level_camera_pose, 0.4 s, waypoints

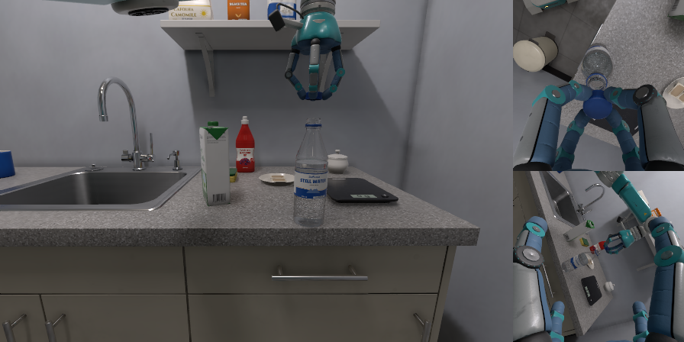R 230 -112 38, -59 7 80, 76 -26 59, 126, tips 0 -73 123, 72 0 123, 0 72 123, -72 0 123. L 106 -48 449, 0 100 0, -97 0 24, 24, tips 0 17 121, 18 0 122, 0 -20 122, -19 0 122. Camera 209, 0 22 98, 100 0 0
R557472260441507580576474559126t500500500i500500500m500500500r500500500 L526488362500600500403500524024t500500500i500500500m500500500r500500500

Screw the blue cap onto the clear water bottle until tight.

R557472260441507580576473559126 L527489362500600499403500524009t500476485i465498473m500537470r535498473
